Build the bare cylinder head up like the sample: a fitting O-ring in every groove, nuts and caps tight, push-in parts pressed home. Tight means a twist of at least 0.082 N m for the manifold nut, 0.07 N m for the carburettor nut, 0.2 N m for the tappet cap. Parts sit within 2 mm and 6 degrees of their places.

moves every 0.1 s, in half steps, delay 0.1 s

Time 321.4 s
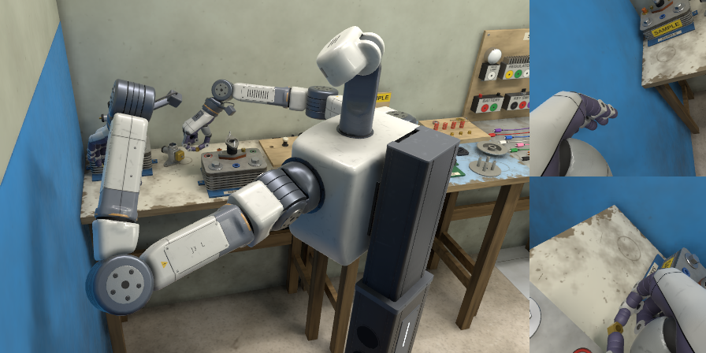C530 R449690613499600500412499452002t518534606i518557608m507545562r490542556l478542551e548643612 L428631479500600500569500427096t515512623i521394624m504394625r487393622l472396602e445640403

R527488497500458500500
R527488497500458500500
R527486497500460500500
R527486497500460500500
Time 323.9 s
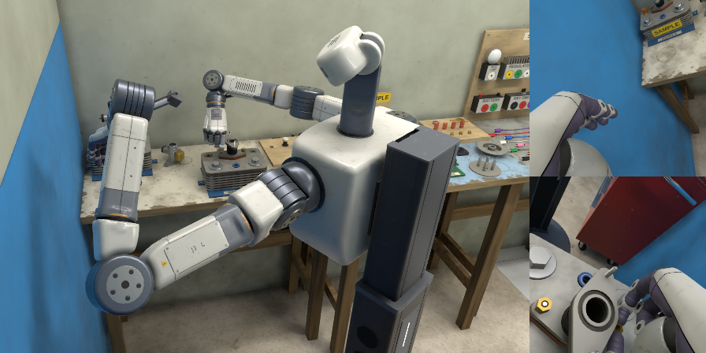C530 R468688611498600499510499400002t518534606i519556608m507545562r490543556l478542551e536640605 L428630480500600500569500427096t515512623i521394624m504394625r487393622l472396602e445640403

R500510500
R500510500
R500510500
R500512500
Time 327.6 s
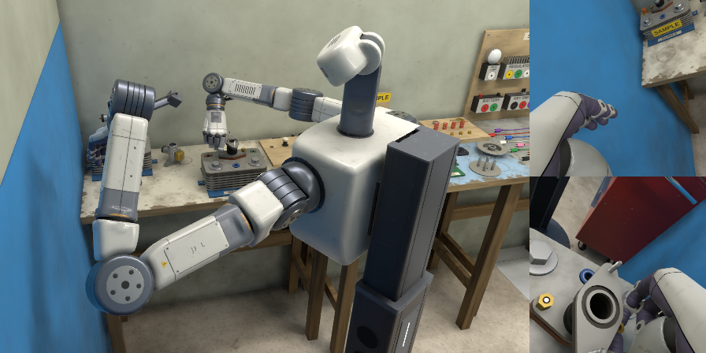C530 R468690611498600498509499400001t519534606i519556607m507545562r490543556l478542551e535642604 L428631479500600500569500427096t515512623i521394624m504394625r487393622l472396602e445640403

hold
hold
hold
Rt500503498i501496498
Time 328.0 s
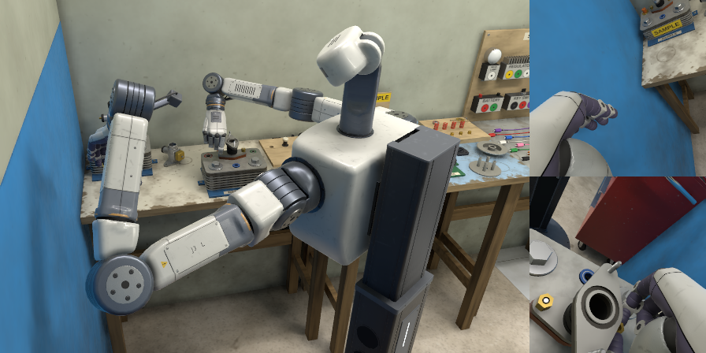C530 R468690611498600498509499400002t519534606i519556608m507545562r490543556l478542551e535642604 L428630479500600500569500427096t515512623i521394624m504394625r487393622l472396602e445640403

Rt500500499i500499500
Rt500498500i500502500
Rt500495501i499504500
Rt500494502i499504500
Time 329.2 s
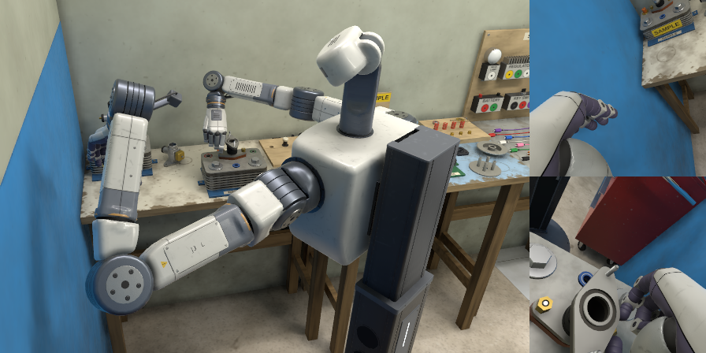C530 R468687611498600498509499400009t518530606i518564608m507543573r490541562l479539556e536641604 L428631480500600500569500427096t515512623i521394624m504394625r487393622l472396602e445640403

R500486500r500500502
Rr500500502l500501501
Rr500500502
Rl500501501
hold
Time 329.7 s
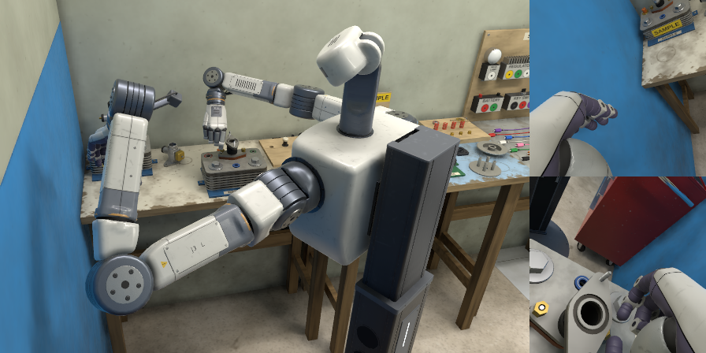C530 R468685611498600498509499400009t518530606i518564608m507543574r490541566l478539559e536640605 L428631480500600500569500427096t515512623i521394624m504394625r487393622l472396602e445640403

Li499500500m500507500r500502500
Li497500500m500533494r500520501l501508504
Li495500500m501555473r501551487l503537506
Li495500500m502551457r502562458l507561486
Lm502528461r502542447l506554460
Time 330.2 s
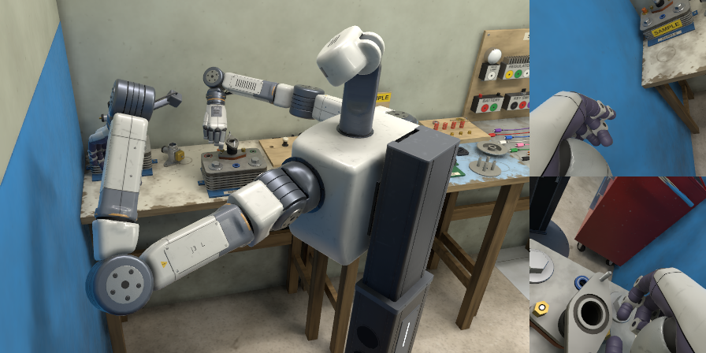C530 R468685611498600498509499400009t518530606i518564608m507543574r490541566l478539559e536640605 L428631479500600500569500427080t515512623i517395624m505440609r488432616l474420609e445640403

Lr502516462l505527456
Lm501503491r501502486l501504474
Lm500501494r500500498l500500491
Lm500500496r500500498
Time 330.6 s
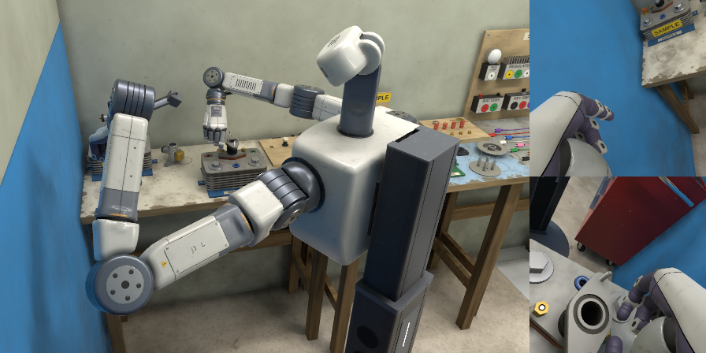C530 R468685611498600498509499400009t518530606i518564608m507543574r490541566l478539559e536640605 L428631479500600500569500427072t515512623i515395624m506457577r490461570l479461564e445640403

Ll500500498
Lr500500498l500500498
L500496502502500500500r500500498
L497492506506502501500l500500498
L495486507510504502500r500499499e497508506
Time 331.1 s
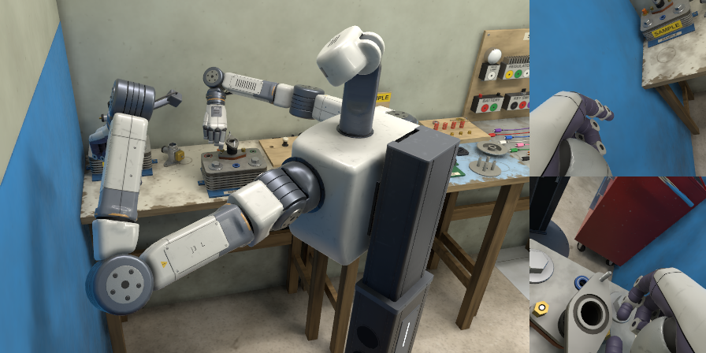C530 R468685611498600498509499400009t518530606i518564608m507543574r490541566l478539559e536640605 L428630480500600502568502427072t515512623i515395624m506457575r490461567l479462561e445640403

L494480511512506500500e492510511
L493472515516506501500l500499499e489510514
L491466519520508501500e486512520
L490458521524510504500e486514520
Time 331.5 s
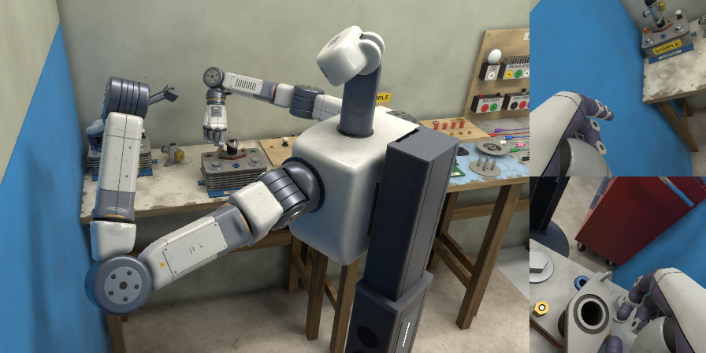C530 R468685611498600498509499400009t518530606i518564608m507543574r490541566l478539559e536640605 L427625483499599511566509425072t515512623i515395624m506457575r490460566l478461560e443642405

L490452523526512504500e483512526
L493446527528512503500e478512535
L492442535530516501500e475510540
L492440547532520501500e471510548
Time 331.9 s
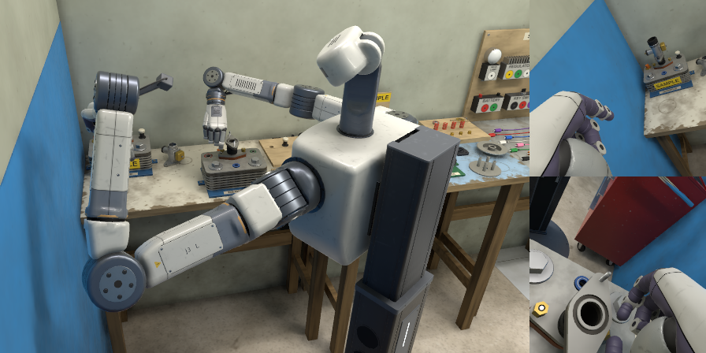C530 R468685611498600498509499400009t518530606i518564608m507543574r490541566l478539559e536639605 L425615488499596529559524423072t515512623i515395624m506457575r490460566l478461559e440644410

L490444567533524498500e471502552
L493456590530526493500e467502563
L494478608525526486500e468502570
L497500623518524481500e472504570
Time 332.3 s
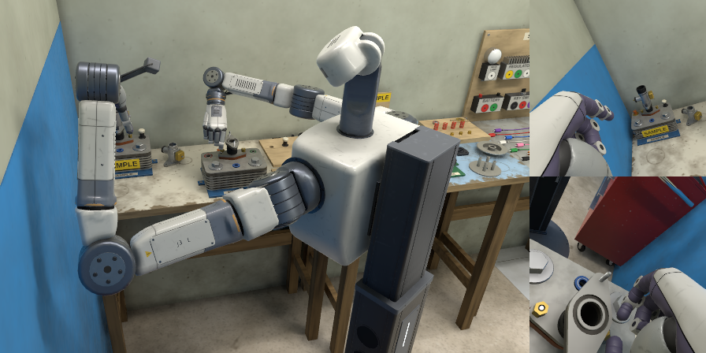C530 R468685611498600499509499400009t518530606i518564608m507543574r490541566l478539559e536640605 L424605504508588548547539421072t515512623i515395624m506457575r490460566l478461559e434645420

L501520634510522477500e476504571
L510532644504520476500e475500585
L524542654496518475500e476502603
L545546664490518478500e479496620
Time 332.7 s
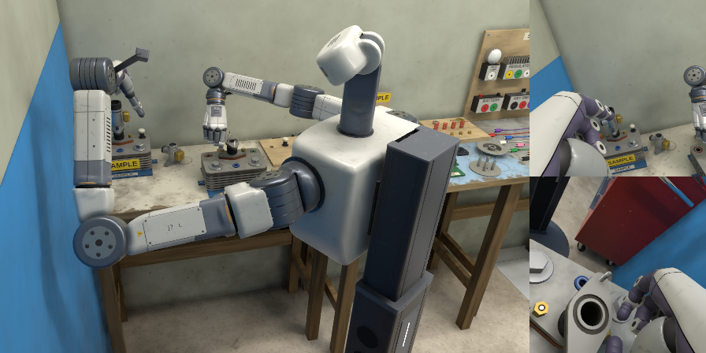C530 R468685611498600498509499400009t518530606i518564608m507543574r490541566l478539559e536639605 L426608531529582549540536416072t515512623i515395624m506457575r490460566l478461559e428645436

L563548663483516483500e487486626
L577546651480512488500e495480621
R500498500 L586544637479510494500e504476616
L591542619478508500500e513474614
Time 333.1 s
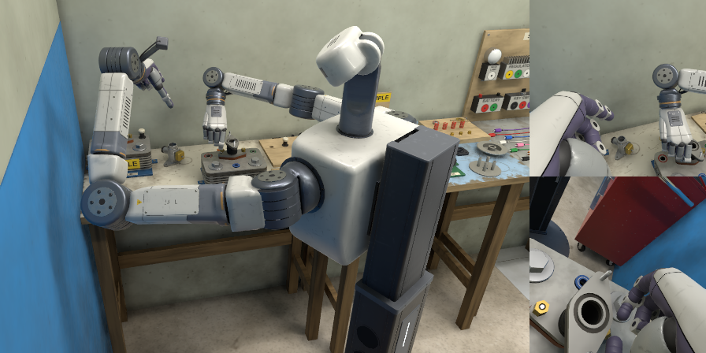C530 R468685612498600498509499400009t518530606i518564608m507543574r490541566l478539559e536640605 L439618563543583535533521408072t515512623i515395624m506457575r490460566l478461559e425642461

L592538605479506504500e519468605
L588536592481504507500e523466593
Re502502500 L582534579482504509500e526468584
L574530564484504511500e526474573
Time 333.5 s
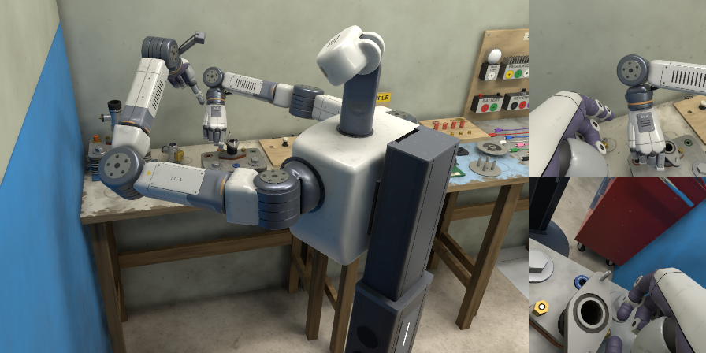C530 R468685612498600498509499400009t518530606i518564608m507543574r490541566l478539559e536639604 L457626583542589520528508404072t515512623i515395624m506457575r490460566l478461559e429635483

L564526552488502512500e526470561
L552520541490500510500
L540516529492500509500
L529514521495500505500
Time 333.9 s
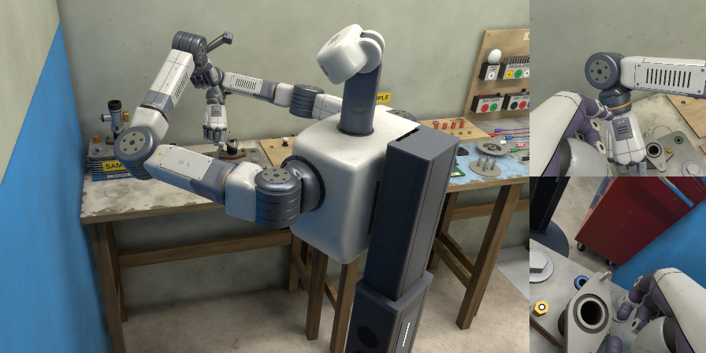C530 R468685612498600498509499400009t518530606i518564608m507543574r490541566l478539559e536639604 L469631593535593511527501404072t515512623i515395624m506457575r490460566l478461559e434630496

L516508513497500504500
hold
L502500500
hold
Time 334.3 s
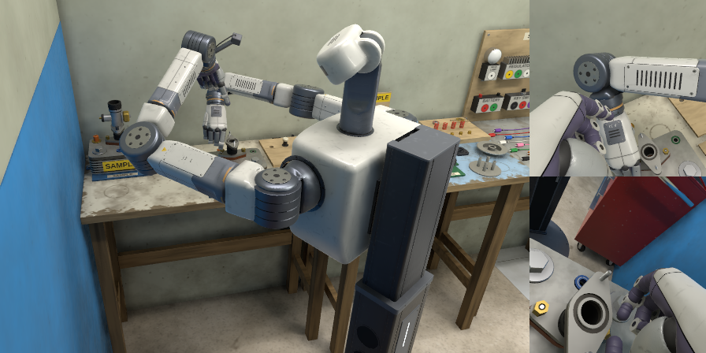C530 R468685612498600498509499400009t518530606i518564608m507543574r490541566l478539559e536639604 L472632595533594509527500404072t515512623i515395624m506457575r490460566l478461559e436629500

hold
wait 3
R500488500500502500500
R502478500500506500500
R504468501500516500500
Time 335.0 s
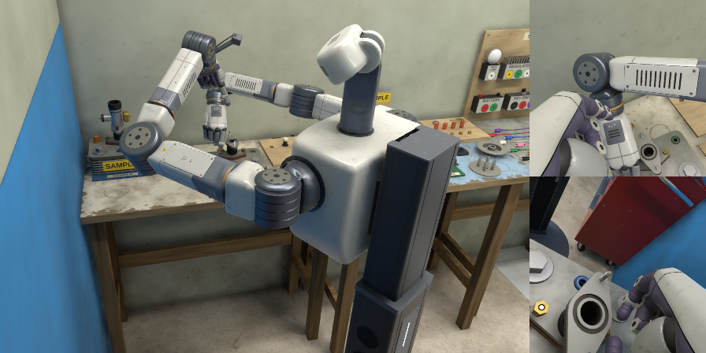C530 R468684611498600498508499400009t518530606i518564608m507543574r490541566l478539559e536639605 L473632595533594509527500404072t515512623i515395624m506457575r490460566l478461559e436629500

R508468501500526500500
R516464503500534500500
R524462504498538500500
R530462505498542500500
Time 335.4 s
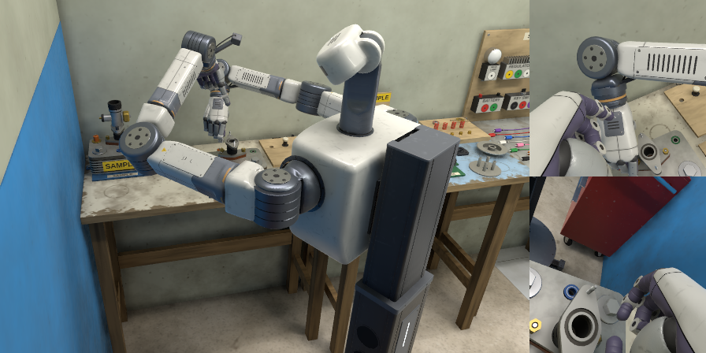C530 R470676612498600499489499401009t518530606i518564608m507543574r490541566l478539559e547638612 L472632595533594509527500404072t515512623i515395624m506457575r490460566l478461559e436629500

R532464505500542500500
R534466504500542498500e573494533
R536468504498542498500e576488529 Lt500495502i500510502
R539470507498542500500e577492525 L500500502t500488501i500517498e500494498
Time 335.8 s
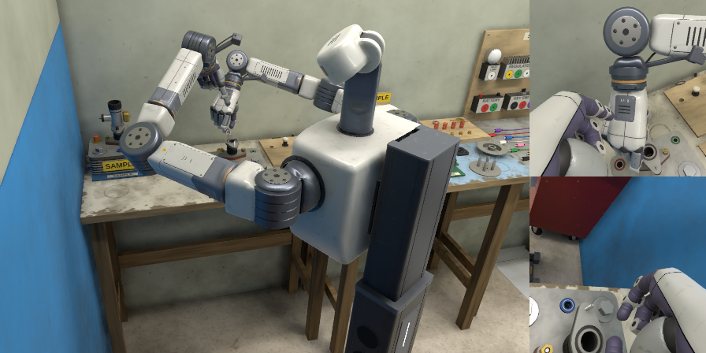C530 R476670613498600500464499407009t518530606i518564608m507543574r490541566l478539559e558638617 L473632595533594509527500404072t515512623i515395624m506457575r490460566l478461559e436629500

R541470507498542500500 L499502506i500516497
R541472507498542500500 L498512510t500489499i500513489
R541474507500542500500 L496526511t500490494i501512485
R539476507500540500500 L496538513t500488487i501511487
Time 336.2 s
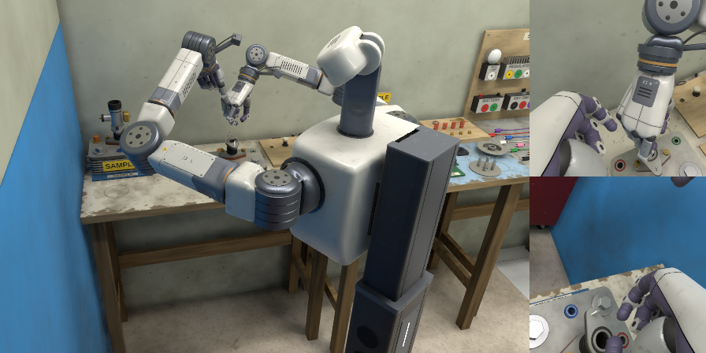C530 R484664614499600499438499421009t518530606i518564608m507543574r490541566l478539559e573637622 L472633596533594509527500404049t515500624i515415620m506457575r490460566l478461559e436628500

R542476505500540500500 L496546513t500489484i501509493
R541476507498542498500 L495554517t501489488i501509499
R541476507498542498500 L495562519t501488494i501511500
R541476507500542500500e565478499 L494566521t501489498i500505500
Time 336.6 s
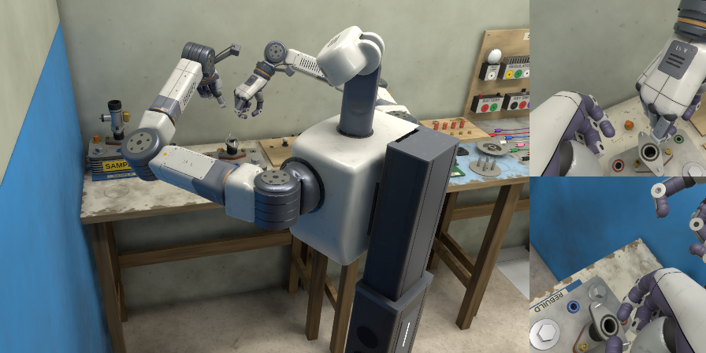C530 R493658615499600499416499446009t518530606i518564608m507543574r490541566l478539559e591635623 L471643600533594509526500404025t516483608i517430608m506457575r490460566l478461559e437635501

R541474507500542500500 L494570521t501489499i501505500
R542474505500542500500 L494570521
R542476505500542500500 L494570521t500500499i500503499r500500499
R541476507500540498500 L492570521t500496497i502511495m500500497r500500498l501500498e506526503
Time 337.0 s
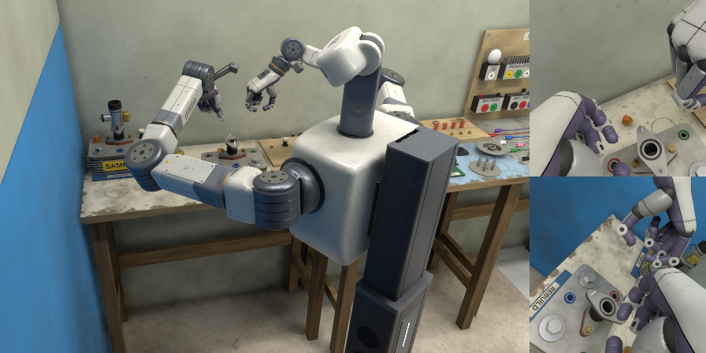C530 R501654617499600500405499469009t518530606i518564608m507543574r490541566l478539559e600631622 L470656604533594509526500404010t517471607i518436608m506457575r490460566l478461559e438641501

R541476507498540498500 L492572521t500499500i499500500m500500499r500501500l501500500e508530503
R541476507498542500500 L492568521t500498500i500502500r500501500e509530506
R541476507500542500500 L495566519t500501501i499494502m500500502r500500501
R541474507500542500500 L497556518m500500501
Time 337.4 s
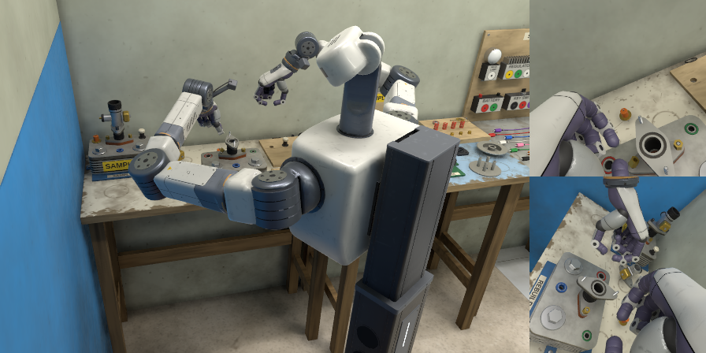C530 R510648618499600499400499501009t518530606i518564608m507543574r490541566l478539559e613628619 L469672608533594509526500404006t517469606i518439607m506457573r490460566l479461559e440649503

R542474505500542498500 L497552516
R542476505500542498500 L496544511
R541476507500540498500 L497538508
R543478507500540500500 L499528506
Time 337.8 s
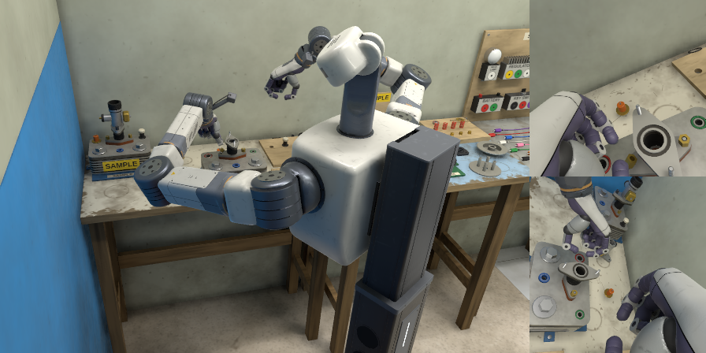C530 R518644619500600500404500527009t518530606i518564608m507543574r490541566l478539559e618627618 L468681611533594509526500404009t517470606i518436608m506457574r490460566l479461559e441653503

R543482507500540500500 L499520504
R540490505500536498500 L500510502
R534498504500532498500
R522506504500524500500
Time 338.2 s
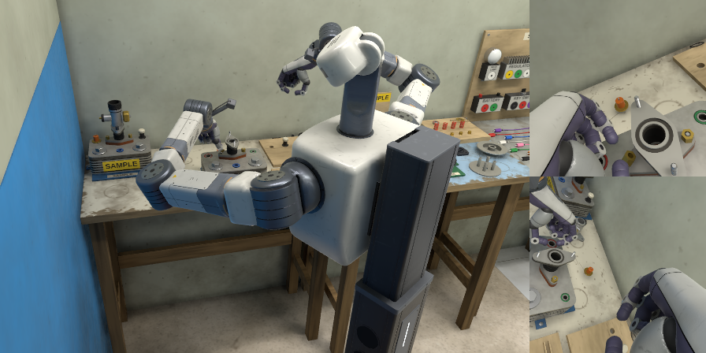C530 R526640621500600500415500552009t518530606i518564608m507543574r490541566l478539559e623626615 L468685612533594509526500404009t517470606i518436608m506457574r490460566l479461559e442655504

R512512502500516500500
R504510501500508498500
R500506500500504498500
hold
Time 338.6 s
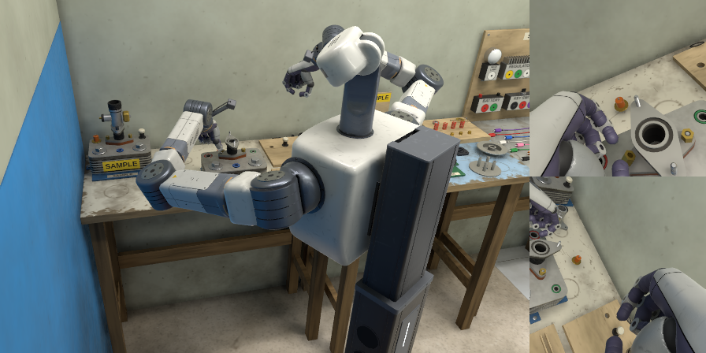C530 R530642621500600500422500563009t518530606i518564608m507543574r490541566l478539559e625626614 L468685612533594509526500404009t517470606i518436608m506457574r490460566l479461559e442655504

R500500500
hold
L502504500
L504514501
L506524501
